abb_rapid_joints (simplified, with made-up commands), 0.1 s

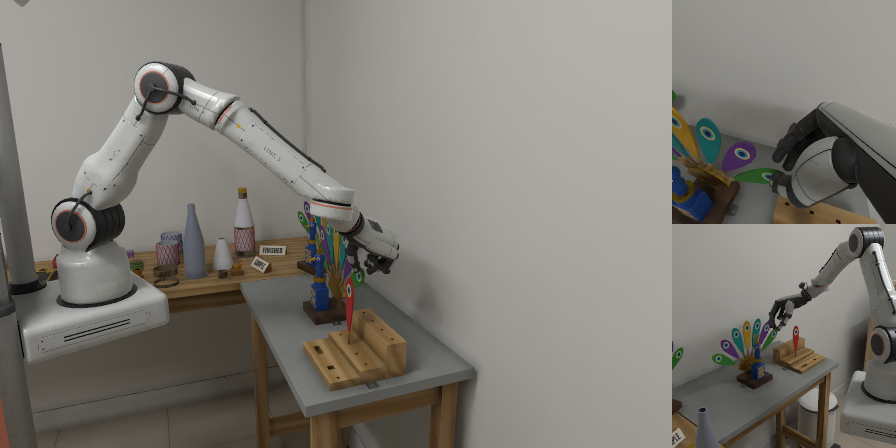R joints 52 31 98 -99 -56 130, 596 -347 206, 22 48 -85, 93 -37 4, 14, tips 22 50 176, 33 86 177, 9 84 177, -14 57 93, -30 55 84. Torso joints 542. Base. Camera -216 -1137 578, 66 72 -23, 74 -67 0
MoveAbsJ [51.5,30.6,97.9,-99.2,-56.4,130.1], v10, fine, tool0;
g_MoveTo 13.5;
Set_thumb [21.6,50.0,175.9];
Set_index [33.2,86.0,177.4];
Set_middle [8.7,83.6,177.2];
Set_ring [-14.0,57.5,93.0];
Set_little [-30.0,55.4,84.0];
Set_torso [542.3];
Set_base [0.0,0.0,0.0];

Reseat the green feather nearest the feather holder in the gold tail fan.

MoveAbsJ [50.3,31.1,99.9,-97.2,-53.7,126.5], v150, fine, tool0;
g_MoveTo 2.9;
Set_thumb [22.6,61.0,172.9];
Set_index [32.2,80.9,176.4];
Set_middle [8.7,78.6,175.2];
Set_ring [-14.0,57.5,90.0];
Set_little [-30.1,56.4,81.0];
